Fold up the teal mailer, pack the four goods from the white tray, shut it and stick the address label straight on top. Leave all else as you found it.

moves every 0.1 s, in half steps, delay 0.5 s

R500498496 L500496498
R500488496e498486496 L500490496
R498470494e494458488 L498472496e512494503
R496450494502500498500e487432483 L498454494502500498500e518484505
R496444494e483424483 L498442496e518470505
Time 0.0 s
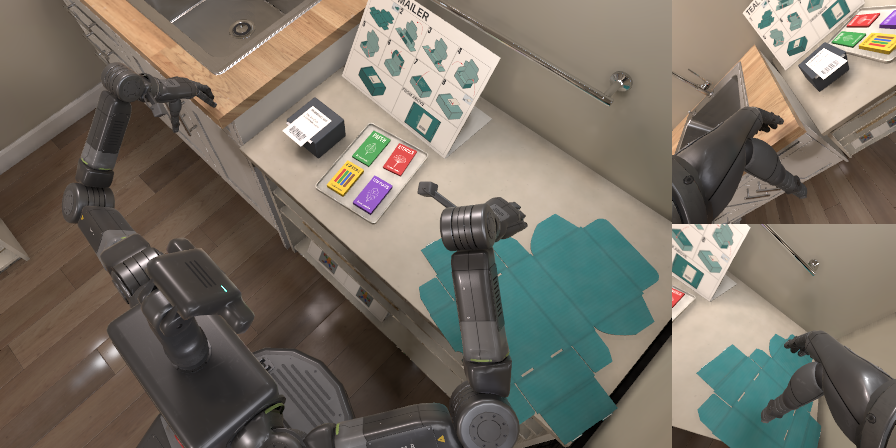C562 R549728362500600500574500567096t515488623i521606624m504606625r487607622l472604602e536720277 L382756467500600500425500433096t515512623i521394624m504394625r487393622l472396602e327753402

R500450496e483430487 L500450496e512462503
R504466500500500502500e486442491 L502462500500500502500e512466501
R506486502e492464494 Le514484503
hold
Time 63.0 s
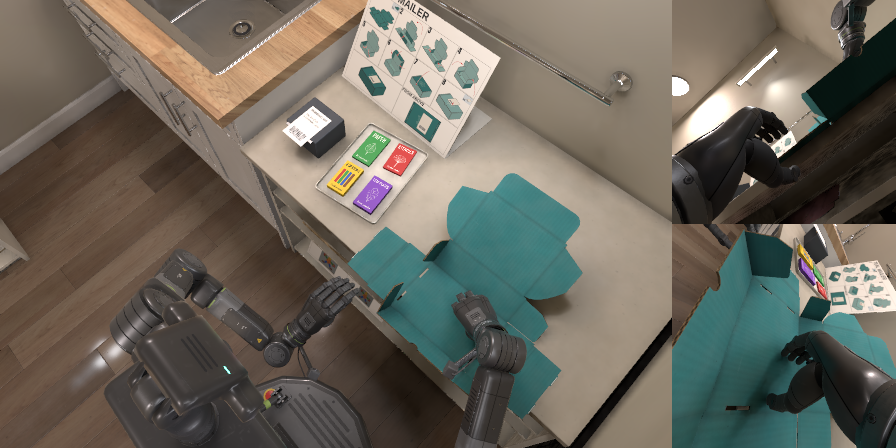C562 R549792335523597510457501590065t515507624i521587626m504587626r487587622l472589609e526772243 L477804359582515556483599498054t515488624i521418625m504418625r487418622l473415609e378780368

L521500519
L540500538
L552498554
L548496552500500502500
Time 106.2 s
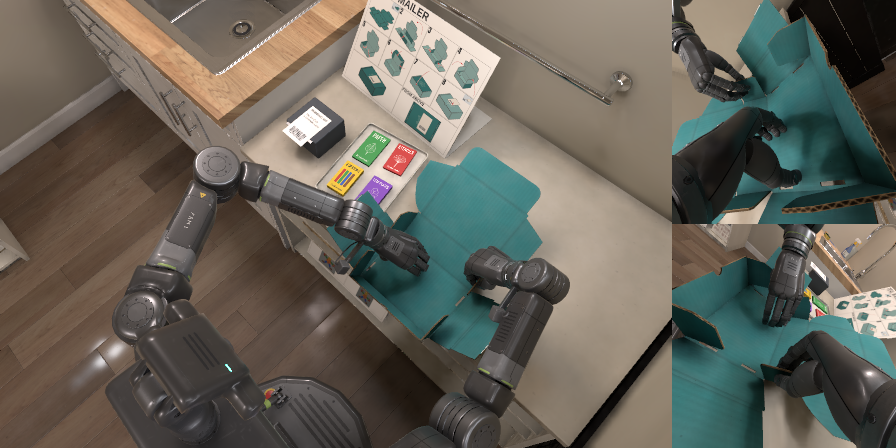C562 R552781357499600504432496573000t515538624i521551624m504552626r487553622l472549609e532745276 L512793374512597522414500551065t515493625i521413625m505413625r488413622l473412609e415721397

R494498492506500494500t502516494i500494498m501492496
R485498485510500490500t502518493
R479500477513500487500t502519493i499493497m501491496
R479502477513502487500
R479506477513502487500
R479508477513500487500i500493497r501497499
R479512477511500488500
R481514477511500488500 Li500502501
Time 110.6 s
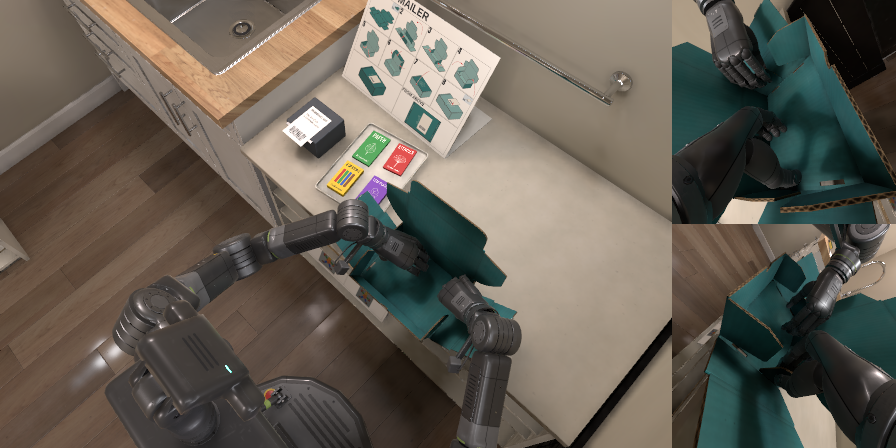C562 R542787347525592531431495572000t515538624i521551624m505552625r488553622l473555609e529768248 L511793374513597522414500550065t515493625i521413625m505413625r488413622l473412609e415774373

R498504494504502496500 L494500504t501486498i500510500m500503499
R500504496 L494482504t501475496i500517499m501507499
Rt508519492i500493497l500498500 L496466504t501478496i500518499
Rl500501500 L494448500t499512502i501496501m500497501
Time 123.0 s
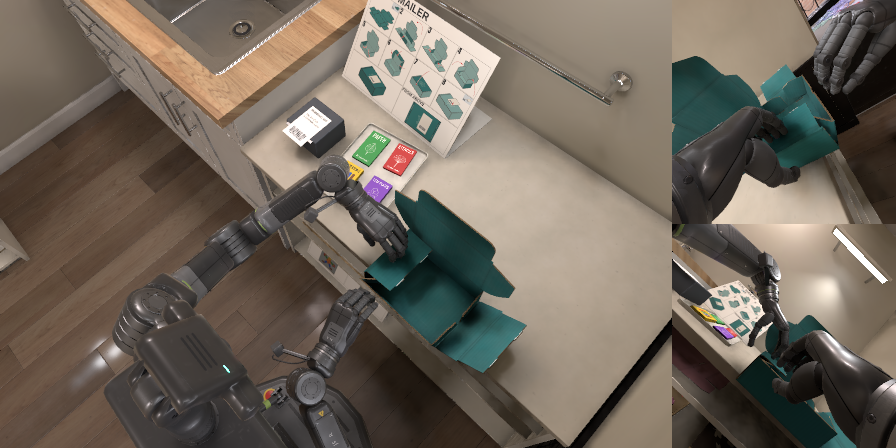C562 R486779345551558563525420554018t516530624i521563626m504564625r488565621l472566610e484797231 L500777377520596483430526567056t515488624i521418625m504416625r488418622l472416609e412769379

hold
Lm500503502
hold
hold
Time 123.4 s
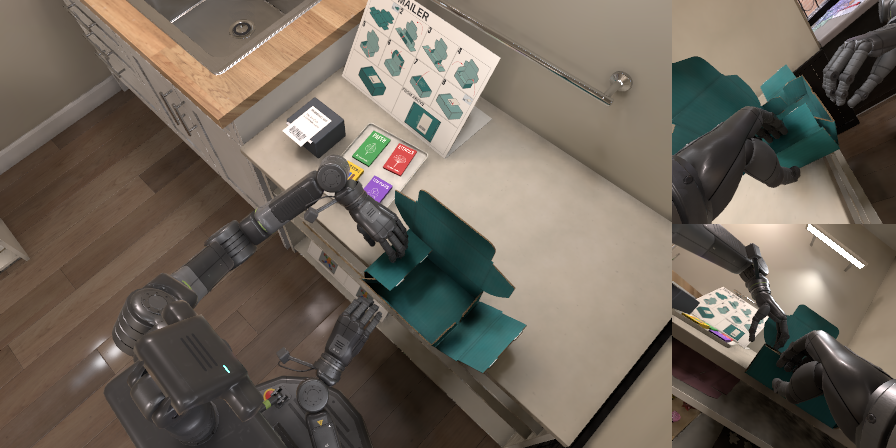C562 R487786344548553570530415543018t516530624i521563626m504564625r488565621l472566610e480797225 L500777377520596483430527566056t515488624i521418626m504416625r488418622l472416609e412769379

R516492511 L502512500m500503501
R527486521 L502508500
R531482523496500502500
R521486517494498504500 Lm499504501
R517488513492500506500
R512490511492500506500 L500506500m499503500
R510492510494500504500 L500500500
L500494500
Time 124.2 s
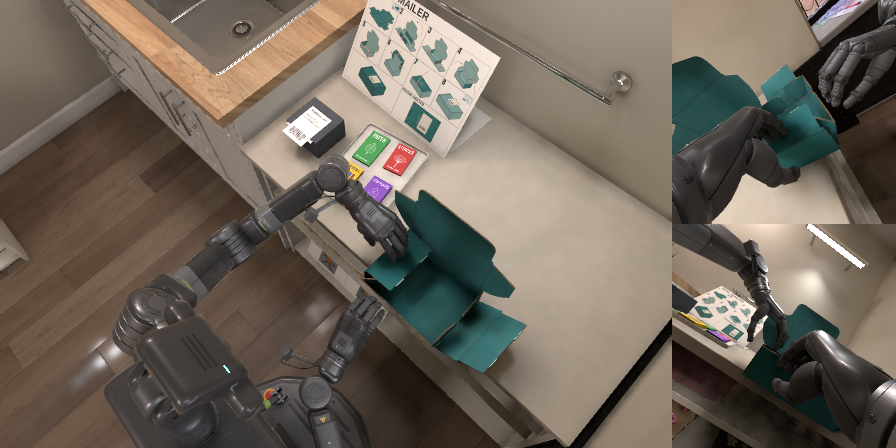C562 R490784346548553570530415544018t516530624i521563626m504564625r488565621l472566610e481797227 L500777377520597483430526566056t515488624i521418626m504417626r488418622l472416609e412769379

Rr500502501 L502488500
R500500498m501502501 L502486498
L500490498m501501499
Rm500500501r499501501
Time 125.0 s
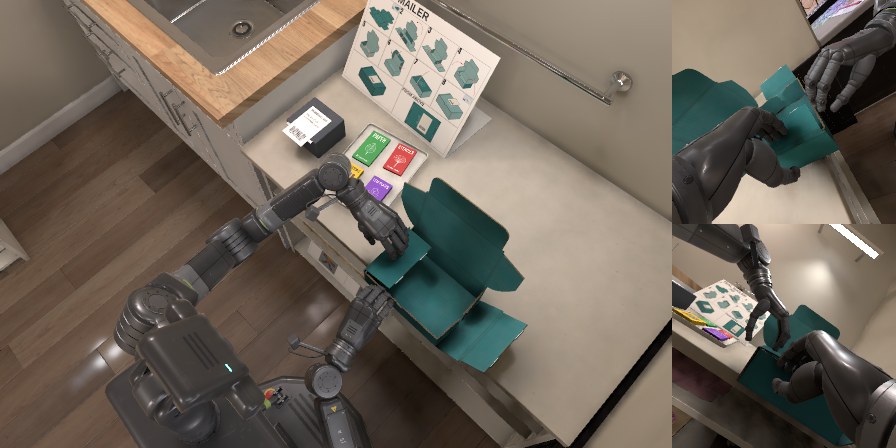C562 R494782350545559567533419548019t516530624i521563626m504564625r488564622l472566610e483797232 L500775377518597483429524567054t515488624i521418626m503420626r488418622l472416609e413768380

Lm500499500
hold
hold
R500498498r500500499
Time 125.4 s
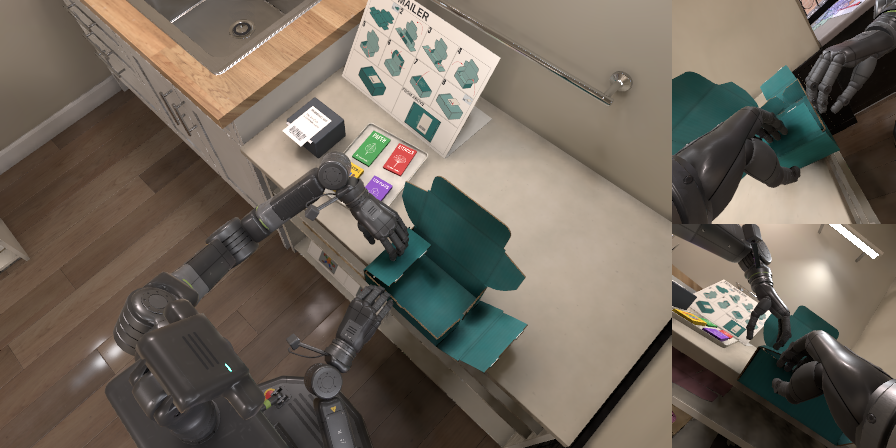C562 R493782350545559567533419548019t516530624i521563626m504564625r487565622l472566610e483797231 L500775377518597483429524567054t515488624i521418626m504419625r488418622l472416609e413768380

Li500500501
hold
R500500498m501500500 Lm500499501
hold
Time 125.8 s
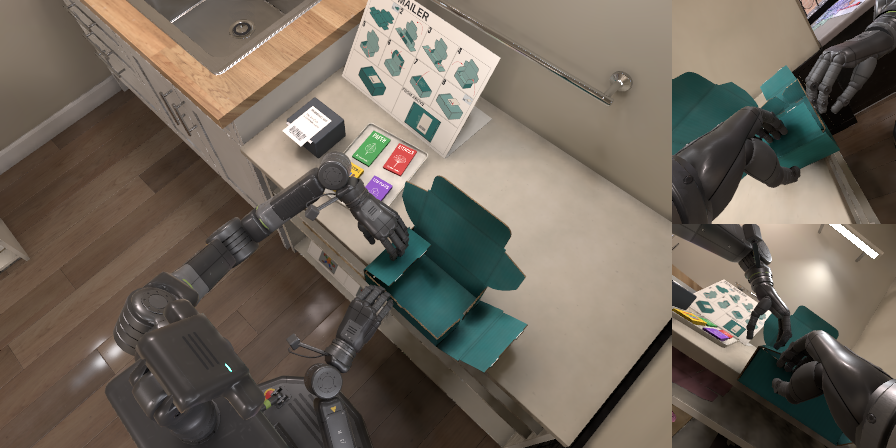C562 R493782350545559567533419548019t516530624i521563626m504564625r487565622l472566610e483797231 L500775377518597483429524567055t515488624i521418625m504419625r488418622l472416609e413768380

hold
Rr500500501 L500510498
L502518498500498500500m500500499
L502526496
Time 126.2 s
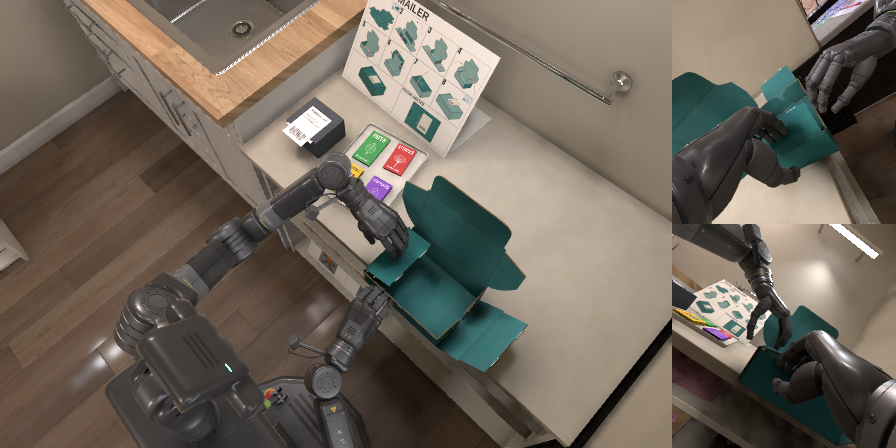C562 R493782349545559567533419548018t516530624i521563626m504564625r487565621l472566610e483797231 L500775377518597483429524567055t515488624i521418626m504418625r488418622l472416609e413768380

L502526496500496502500m500501500
L500522498502498502500
Lm500503501
Rr501500500 Li500501499
Lm500503501
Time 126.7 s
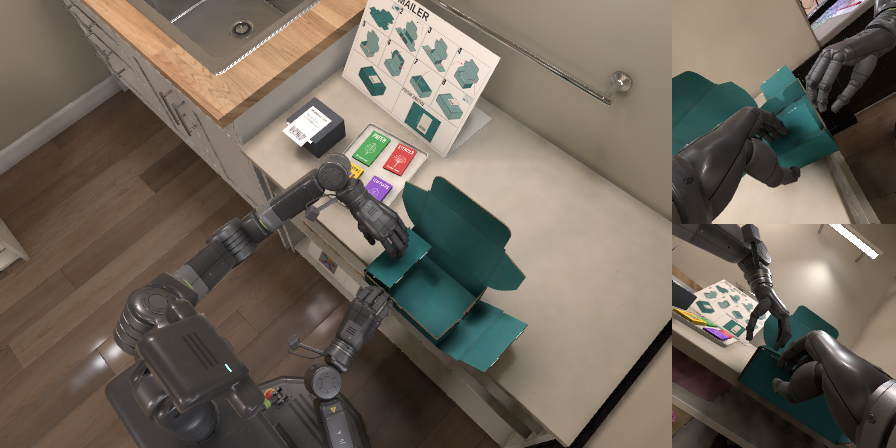C562 R493782349545559567533419548018t516530624i521563626m505564625r487564622l472566610e483797231 L500776377518597483429525566055t515488624i521418626m504417625r488418622l472416609e412768379

Lm500503501
hold
L500508500t500496500i500504501m500500501r500504500l500503500
Rr499500500 L504510500504500506500t500495500i500505501r500505500l500508500
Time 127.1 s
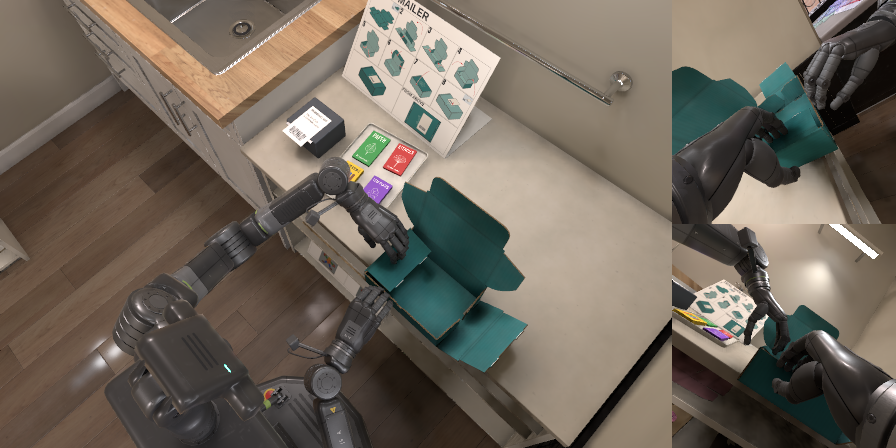C562 R493782349545559567533419548018t516530624i521563626m505564625r487564622l472566610e483797231 L500779377519597483429525565056t515488624i521418626m504417625r488418622l472416609e411770378

L506514500506502510500i500501500r500505500l500509500
L508516502506502512500t500496500i500499500r500505500l500503500
L510516502506502510500t500496500i500499500r500501500l500502500
L510514502508502510500t500496500
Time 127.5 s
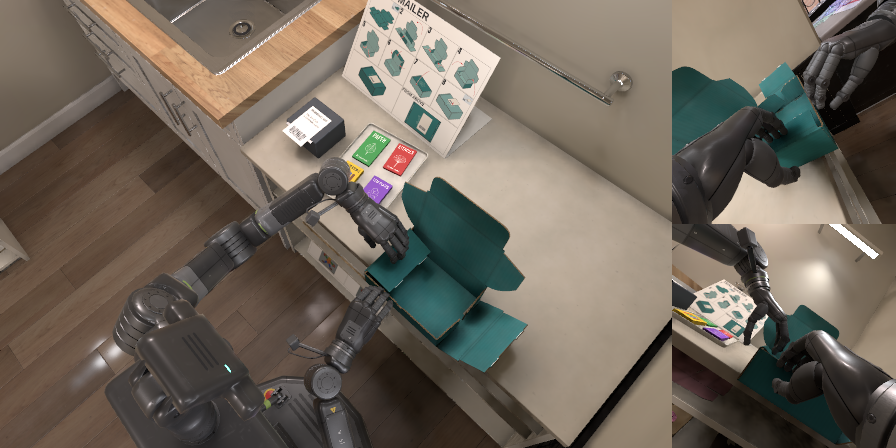C562 R493782349545559567533419548018t516530624i521563626m505564625r488564622l472566610e483797231 L500779377519597484429525565055t515488624i521419625m504417625r488418622l472416609e411770378

L508514504508502510500t500499500i500501500m500501500l500498500
L508514504508502510500t500495499i500504500m500503499r500501500
Rr500501500 L508512504506502508500
Lt500495499i500505500m500503500l500501500
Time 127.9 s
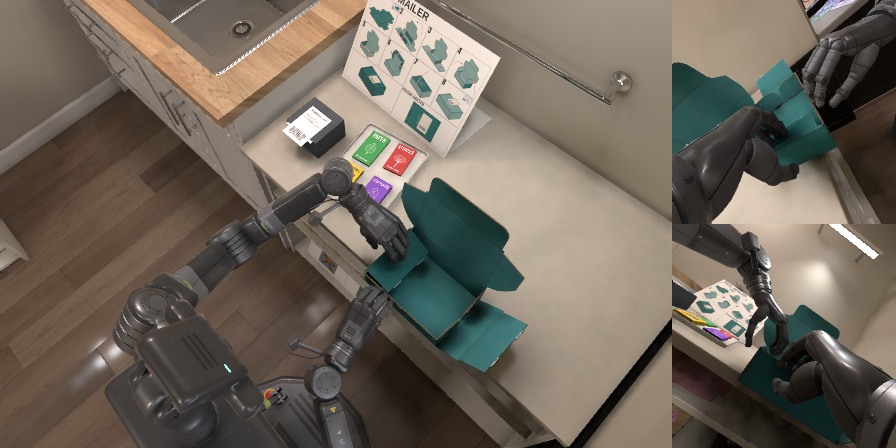C562 R493782349545559567533419548018t516530624i521563626m505564625r487564622l472566610e483797231 L501780377516598486429521567050t515483625i521420625m504417626r488422622l472424610e413769379

Rm499500500 L502506500502500504500m500502500
Lt500497500i500504500m500502500r500501500l500502500
hold
Lt500499500
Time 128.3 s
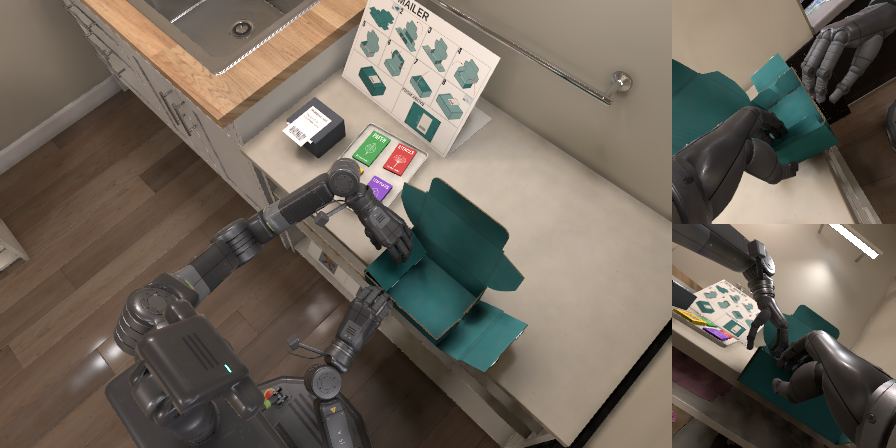C562 R493782349545559567533419548018t516530624i521563626m505564625r487564622l472566610e483797231 L503782377511599490429515569046t515479624i521420625m504418625r488422622l472423610e416767379

Lm500501500r500501500
Rr501501500
Rm500501501 L500508500504500504500
L502516498506500506500
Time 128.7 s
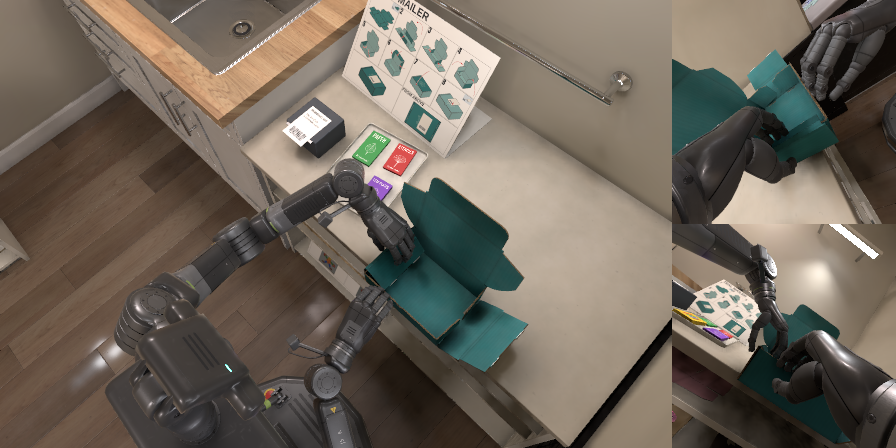C562 R493782349545559567533419548018t516530624i521563626m504564625r487564621l472566610e483797231 L503783377509599491429513569038t515474623i521422626m504421625r488422622l472424610e417766379

L504522498508500508500r500501500
Rm501501500r499500500 L504524498508500508500
L504522498506500508500t500497500i499505500m500503500l500503500
L504520496506500508500
L502514498506500506500t500496499i500504499r500501500
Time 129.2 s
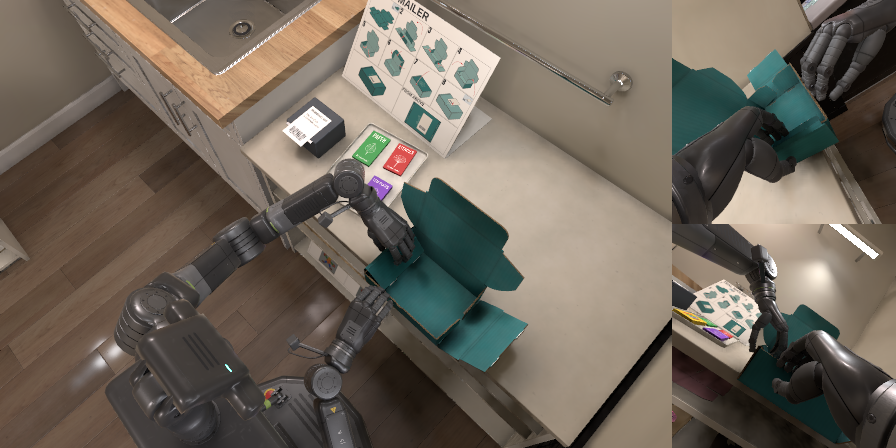C562 R493782349545559567533419548018t516530624i521563626m504563625r488565621l472566610e483797231 L504783377509599492429512569036t515473623i521423626m504421625r488423622l472424610e417766379

L500508500506500504500t501493499i500504499m500502500l500502500
L498502502504500504500t501492498i500504499m500502500r500501500
Rm499500500 L496502502t501492498i500505500m500502500r500501500
L498500500t500492498m500503500r500502500
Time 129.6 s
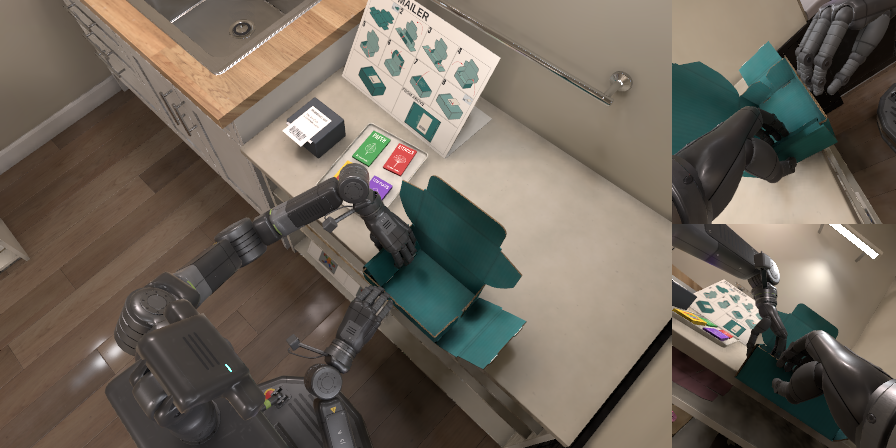C562 R493782349545559567533419548018t516530624i521563626m504564625r487565621l472566610e483797231 L504787377504600496428505570035t515474624i521425626m504423625r488424622l472426610e419766379

Lt500491498i500507499
R500498498 L500496498t500490498i500507499m500504499r500502500l501501500
Rr500499500 Lt501489498i500508499m500504499
L500494498t501488497i500509499m500505499r500502499l500502500
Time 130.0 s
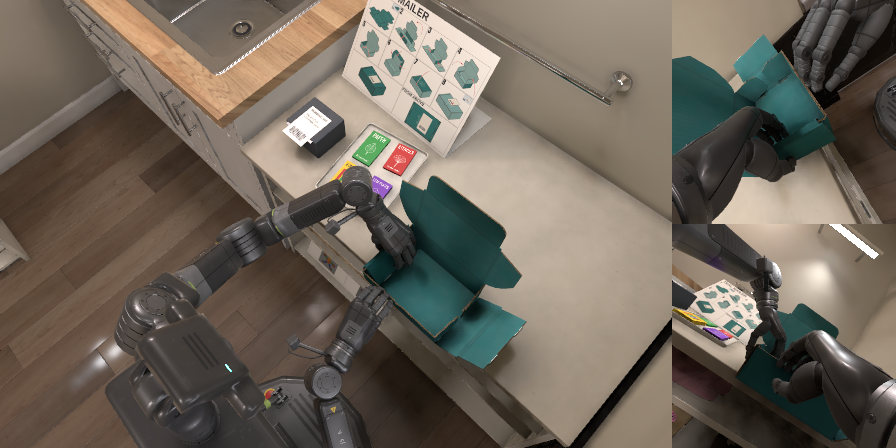C562 R493782349545559567533419548019t516530624i521563626m505564625r487565621l472566610e483797231 L504788377501600499428501570032t515472624i521426625m504425625r488425622l472428610e419766379

Lt501486496i500510498r500502499
L500494498t501485495i500511498m500505499r500502500l500502500
Rr500501500 L500494498t501484495m500505499
Lt501483495i499511498m500505499r500502500
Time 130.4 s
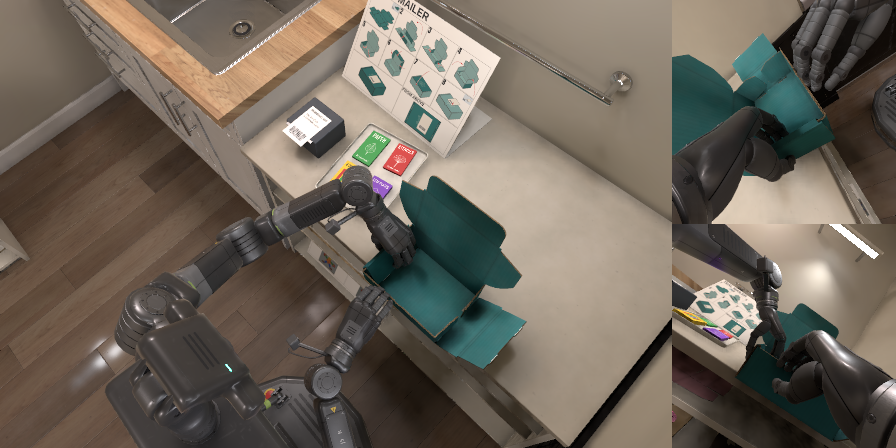C562 R493782349545559567533419548018t516530624i521563626m504564625r487565621l472566610e483797231 L504788377500600500428501570029t515470623i521427625m504426625r488426622l472428610e419766379

Lt501483494i499512497m500506498r500503499l500501500
Lt502482494i499513497
Lt502482493i500514496m500507498l500501500
Lt502481493
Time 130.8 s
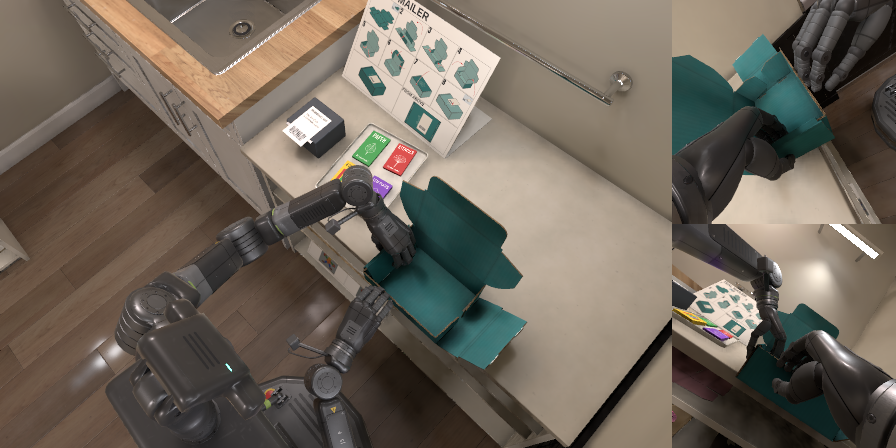C562 R493782349545559567533419548018t516530624i521563626m504564625r487564621l472566610e483797231 L504788377500600500428501570025t515468623i521429625m504428625r488428621l472431610e419766379

Lt502480492i499514496
hold
Lt502478491i499515496m500507498r500503500
hold
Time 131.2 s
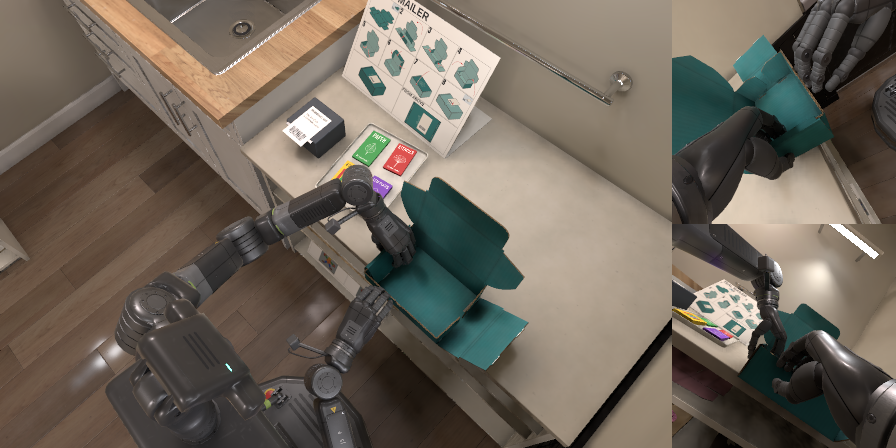C562 R493782349545559567533419549018t516530624i521563626m504564625r487565621l472566610e483797231 L504788377500600500428501570022t515466623i521430626m504429625r488429621l472432610e419765379

Lt503477491i500517495m500508498l500501500
Lt503476490r500504499
Lt503475490i499518495m501509498
Lt503474488i499519494m501509497r500504499l500501500
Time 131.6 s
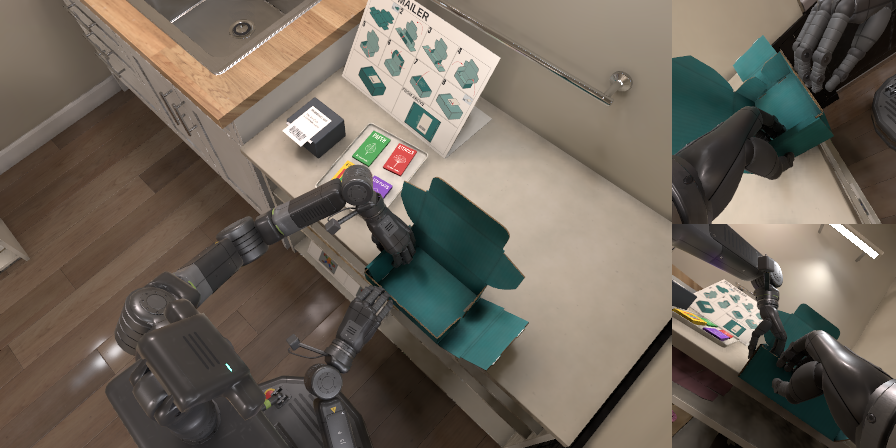C562 R493782349545559567533419549018t516530624i521563626m504564625r487565621l472566610e483797231 L504788377500600500428501570020t515465622i521431625m504430625r488430621l472432610e419765379

hold
Lt503472488i500520494m500510497r500504499
Lt503472487
Lt503471486i499521493r500504499l500501500
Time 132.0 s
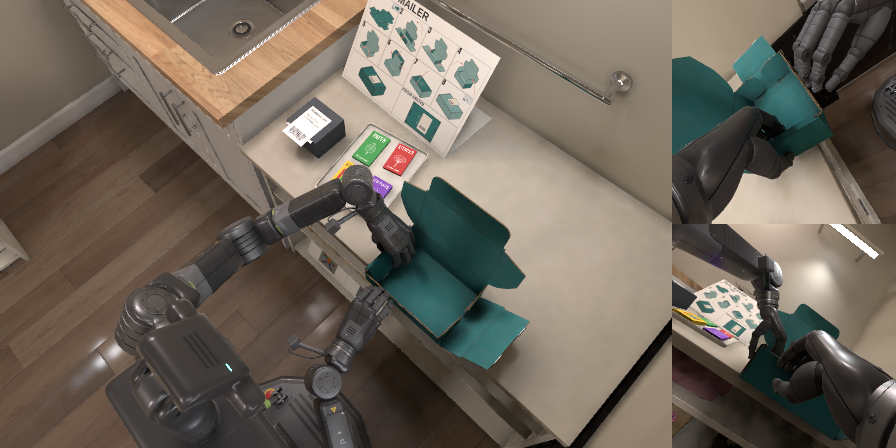C562 R493782349545559567533419548018t516530624i521563626m504564625r487565621l472566610e483797231 L504788377500600500429501570019t515465622i521431625m504430625r488431621l472433610e419765379

Lt503470485m500511496r500505499
hold
hold
R496474504500498500500t499504500i500494499m500495500r500496500l500494500 L500500500
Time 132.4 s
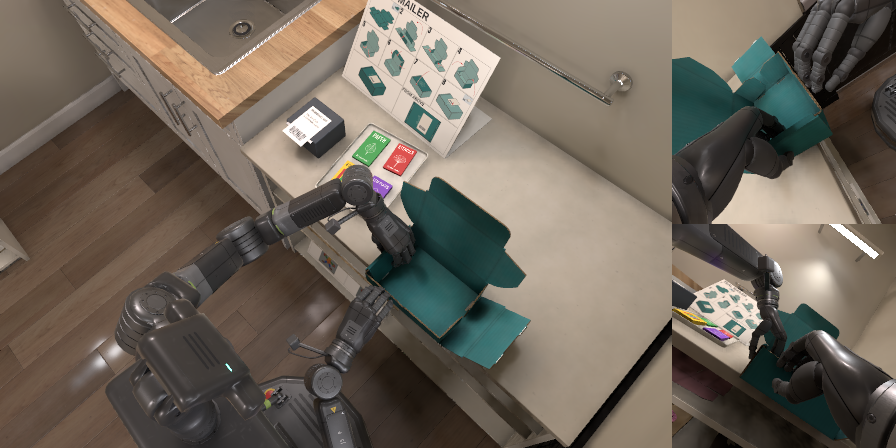C562 R493782349545559567533419548018t516530624i521563626m504564625r487565621l472566610e483797231 L504788377500600500429501570017t516464622i521432625m504431625r488431621l472434610e419765379

R494452510498496500500 L500502500
R497440524498494500500i500495500m500495500r500496500l501493499e520496547 L502502504
R502448538498494500500t500503500i500496500m500495500r500495500l501493499e524492557 L504500510
R504458550500494500500t500503500i500496500m500495500l500494500e523490563 L509498522t502471486i500522493
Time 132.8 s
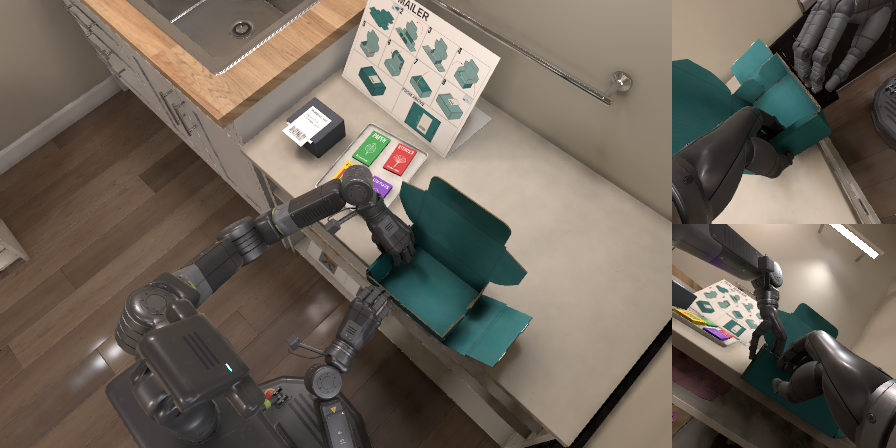C562 R493782349545559567533419548018t516530624i521563626m504564625r487565621l472566610e483797231 L504788377500600500429501570016t516463622i521432625m503432625r487433621l472435610e419765379

R506464556500494502500t500503500i500495500m500495500r500495500l500496500 L511498530
R508472558500494502500t500504500i500496500m500495500r500495500l500497500 L515498533502498502500
R513476560498494500500t500504500i500496500r500495500 L516498535
R515480559498494500500t500504500i500498500r500496500 L518496537
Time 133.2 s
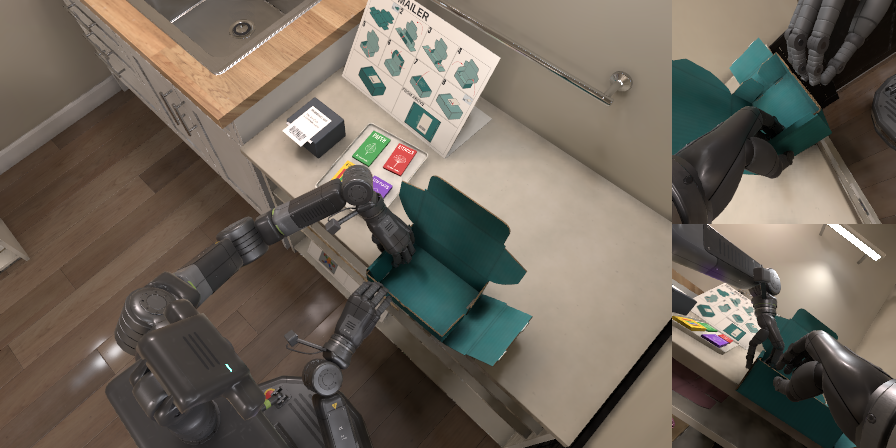C562 R493775352544559568532420550010t515534624i521558625m504559625r487561621l472560609e484797236 L504788378500600500429501570016t516463622i521432625m503432625r487433621l472435610e419765379

R517484559500494500500t500504500 L516498537
R517488561500492502500t501504499i499497499m501498499 L515496533
R521494561t502516494i499490496m501495498e526476547 L511496526
R525498559500494500500t503520491i499488495m501494497 L509496516
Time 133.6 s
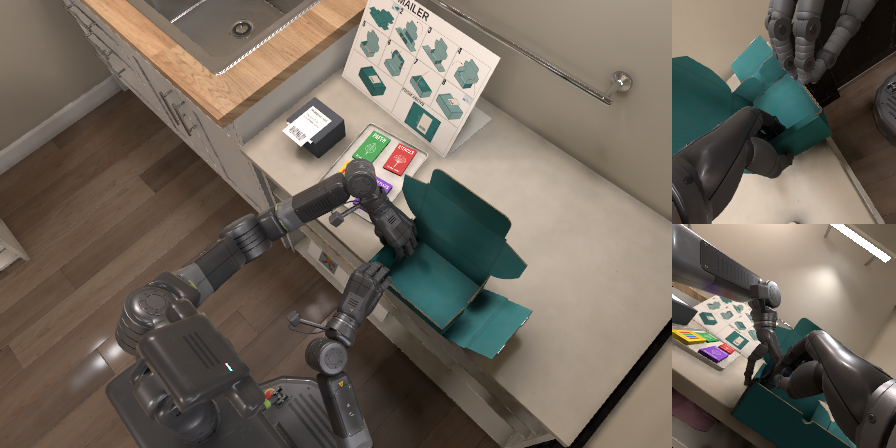C562 R494769362541560569531420552000t515537624i521552625m504553625r487555622l472554609e488795248 L506788383500600500428500570016t516463623i522433626m503432625r487433621l472435610e422763380

R526504553500494500500t501511496i499493497m500498499 L504498510
R517504533t501501500i499497499m500501500 L502498504
Ri499498499
Rt500501499i500497499
